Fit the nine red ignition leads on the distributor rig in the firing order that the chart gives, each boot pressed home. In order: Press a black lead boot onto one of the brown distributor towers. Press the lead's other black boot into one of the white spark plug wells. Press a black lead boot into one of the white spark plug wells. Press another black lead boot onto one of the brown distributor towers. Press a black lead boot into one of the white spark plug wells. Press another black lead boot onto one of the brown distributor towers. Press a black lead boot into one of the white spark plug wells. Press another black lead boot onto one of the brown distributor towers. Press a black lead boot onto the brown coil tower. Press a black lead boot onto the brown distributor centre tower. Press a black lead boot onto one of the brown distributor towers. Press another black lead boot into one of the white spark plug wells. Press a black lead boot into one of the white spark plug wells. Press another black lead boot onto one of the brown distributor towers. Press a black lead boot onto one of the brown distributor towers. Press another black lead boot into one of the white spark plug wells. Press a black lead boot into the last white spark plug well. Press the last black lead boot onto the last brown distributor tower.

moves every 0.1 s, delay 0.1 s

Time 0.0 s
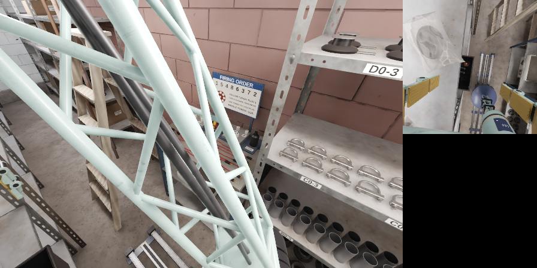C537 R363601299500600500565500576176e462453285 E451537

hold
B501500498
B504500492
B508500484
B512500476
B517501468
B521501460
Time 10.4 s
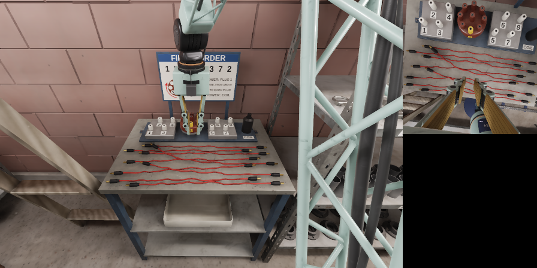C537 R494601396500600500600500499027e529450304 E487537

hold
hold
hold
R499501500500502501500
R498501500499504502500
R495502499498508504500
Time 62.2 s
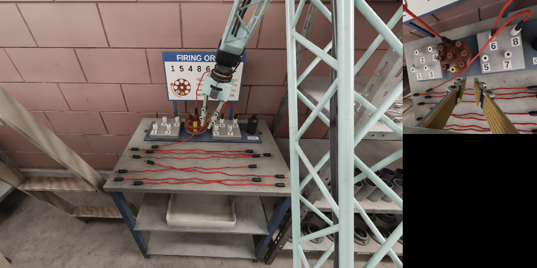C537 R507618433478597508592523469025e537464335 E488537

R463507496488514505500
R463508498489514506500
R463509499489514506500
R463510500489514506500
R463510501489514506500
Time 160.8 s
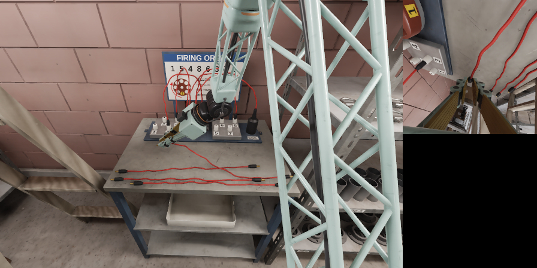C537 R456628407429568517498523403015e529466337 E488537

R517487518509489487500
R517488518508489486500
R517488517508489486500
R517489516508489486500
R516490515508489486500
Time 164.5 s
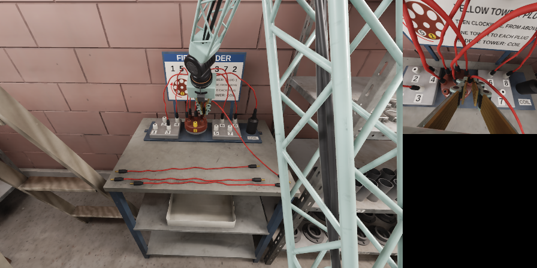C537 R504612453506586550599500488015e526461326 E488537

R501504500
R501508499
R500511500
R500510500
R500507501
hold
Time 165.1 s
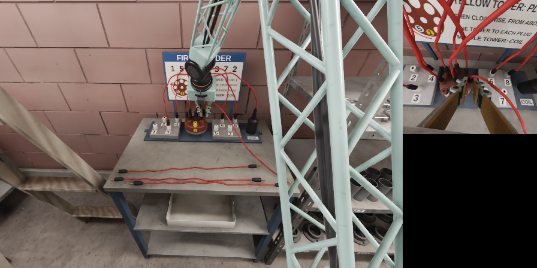C537 R504615453506586550599500488015e525462328 E488537

hold
R500507500
R500513500
R500517500
R500515499
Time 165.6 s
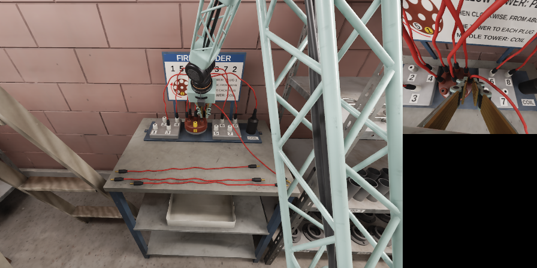C537 R504618453506586550599500488015e525463330 E488537

R499514500
R500510499
R500505499
R500500499
R500498499
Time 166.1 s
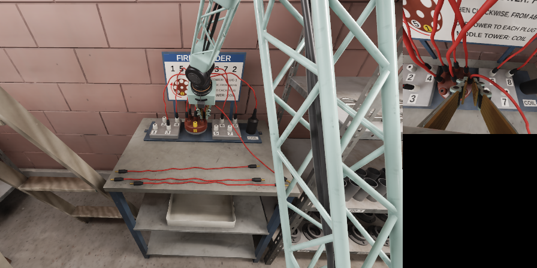C537 R504619453506586551599500488015e524463330 E488537

hold
hold
R499499500500499500510
R499500500
R499498499500500501500
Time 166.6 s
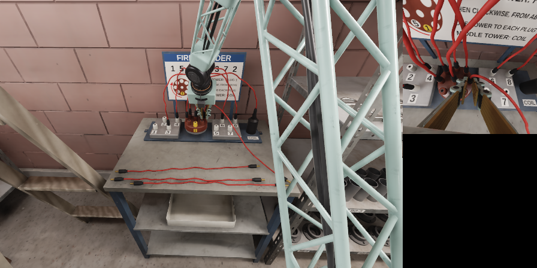C537 R504619453506586550599500489015e524463330 E488537

R499495496
R500490488
R499487480
R501486471498499499500
R505488465496498498500
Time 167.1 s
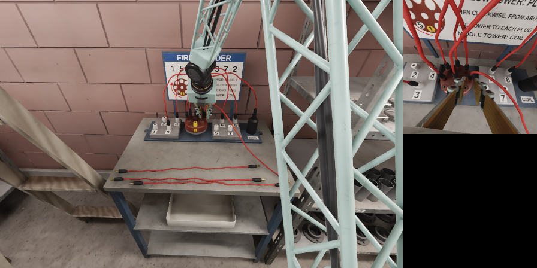C537 R504615449505586550599501489025e525460325 E488537

R513494464493496498500
R520498466491494497500
R527502469488492497500
R530503468485491496500
R534504468484490495500
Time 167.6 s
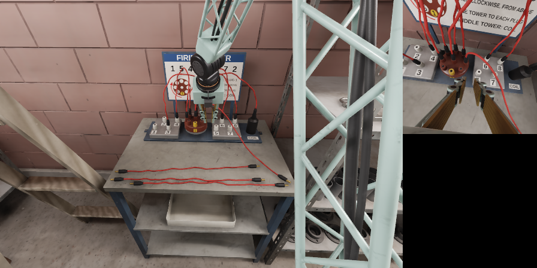C537 R511612431505591542600495498026e531454314 E488537

R534506468484490495500
R536507469483490495500
R537508470483490494500
R536509471483490494500
R536510472484490494500
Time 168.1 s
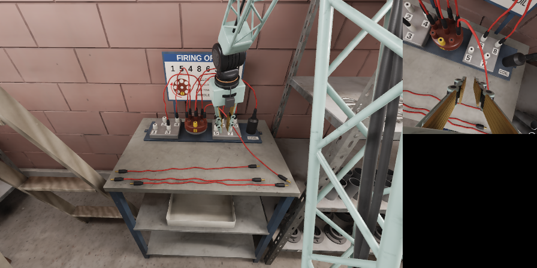C537 R527614417506598521598490517026e538453313 E488537

R537512474483490494500
R537512475483489494500
R536513477484489493500
R537514477484490493500
R537517478484490493500
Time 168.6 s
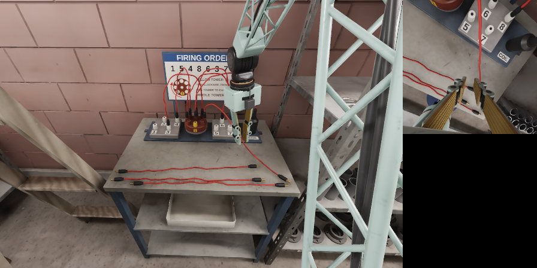C537 R548620402514599494591489540026e543456320 E488537

R537517480484490493500
R537518480484489493500
R537519482484489493500
R535519484485490493500
R532518486486491493500
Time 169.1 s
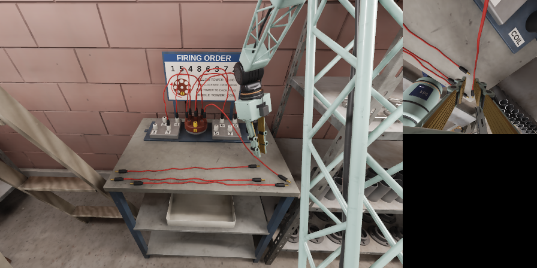C537 R567629391526593473580495559026e547463334 E488537

R526515489489492494500
R517511493493494496500
R509505496496497497500
R504502499498499498500
hold
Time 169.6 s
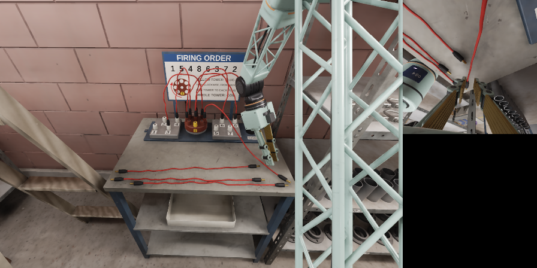C537 R578635386535585462573500568025e549470345 E488537

hold
hold
R503502496499500498500
R506503490496500496500
R512507482493500494500
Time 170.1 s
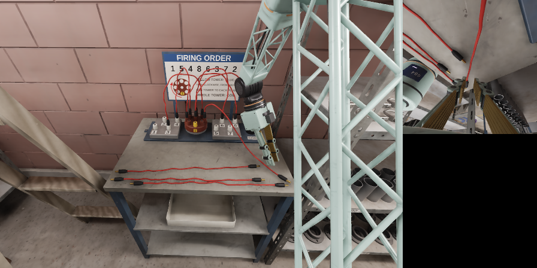C537 R579635386537584461573500568026e548471346 E488537

R517509476491500492500
R517512475491499491500
R514513479493499492500
R510514486496500495500
R506513492498500498500
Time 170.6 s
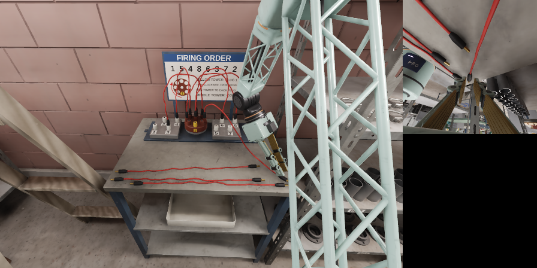C537 R586640375547573451572500569026e548477355 E488537

R503509497
R501505499
R500502500
hold
R500500500500500500474
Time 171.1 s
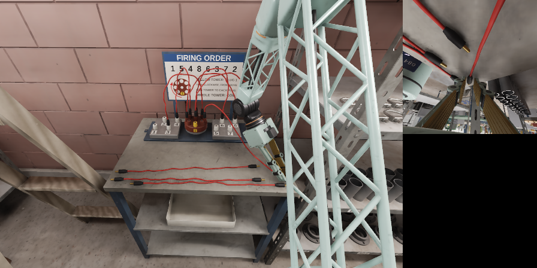C537 R588645373548572450572500569026e548481358 E488537

R500500500
hold
hold
hold
hold
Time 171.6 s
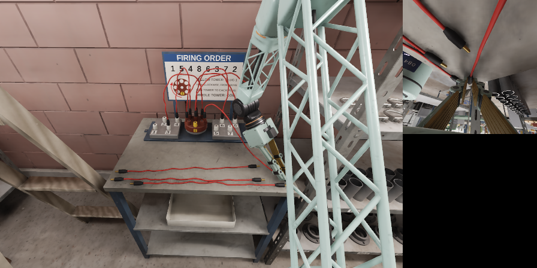C537 R588645373548572450572500569015e548481358 E488537

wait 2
R499496501
R498492502
R496484503502500502500
R493478505504500503500
R489474506508500506500
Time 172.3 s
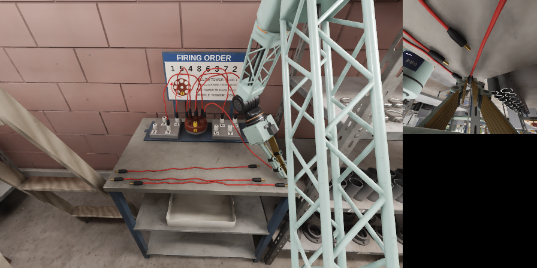C537 R587640374547573451572500569015e548478355 E488537

R485475508511500509500
R482478508514500511500
R478481511515500512500
R475484512515500512500
R473485514515500513500
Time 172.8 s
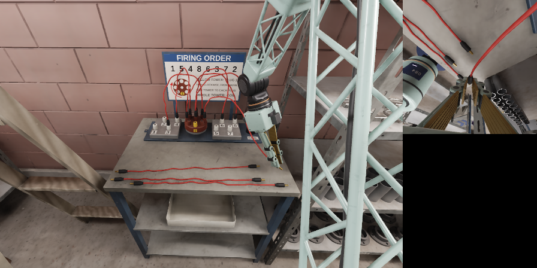C537 R577629378535588469572495569015e548463333 E488537

R472486516516500513500
R471487517516500514500
R470489518515499514500
R471490519515499515500
R471491521515499515500
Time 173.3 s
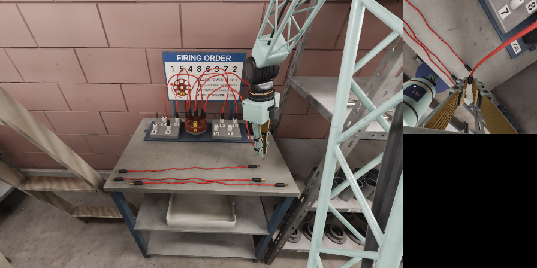C537 R562622387516599494572492569015e549452313 E488537

R472491523515499515500
R473493525515498515500
R475494525515498515500
R481494524514499514500
R486495523512499512500
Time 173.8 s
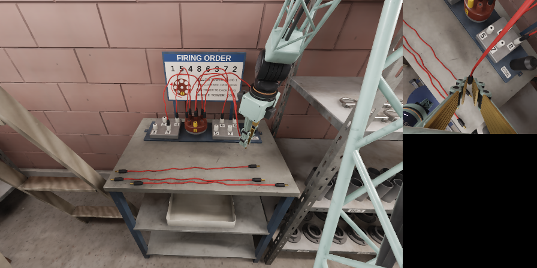C537 R549618397495599516572492569015e551449303 E488537

R488497522511499511500
R491498522510499510500
R494498522509499510500
R495498522509499510500
R499499525509499511500
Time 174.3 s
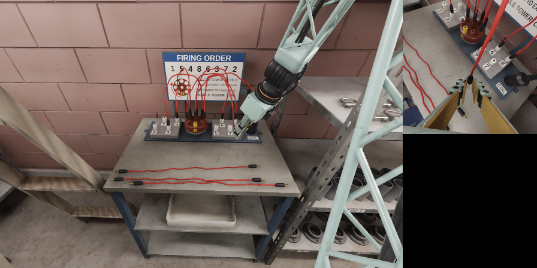C537 R543617410476591534573494568015e555449305 E488537

R502500528510499511500
R506500531510499512500
R513501537511500513500
R519502542511500513500
R519504543509500512500
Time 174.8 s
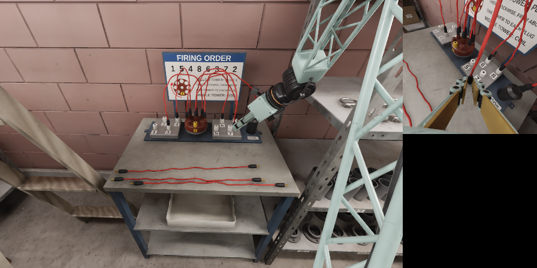C537 R546617426459578547573497569015e563455316 E488537

R512505540507500509500
R499507535505501505500
R488509529
R485508521502502501500
R488507514
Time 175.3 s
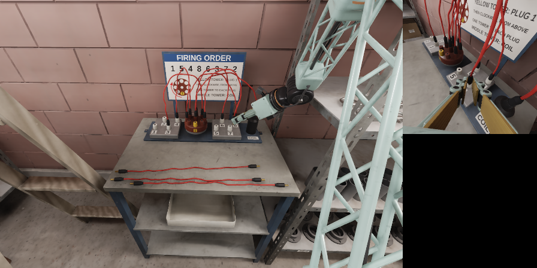C537 R547620444450570551572500569015e572464333 E488537

R493506507
R497505503
hold
hold
R500500500
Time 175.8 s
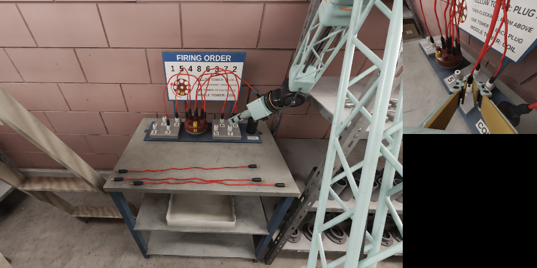C537 R544622446450569553573500568015e570466337 E488537

hold
hold
hold
R500504500501500499500
R501508500501501499500
R501511501
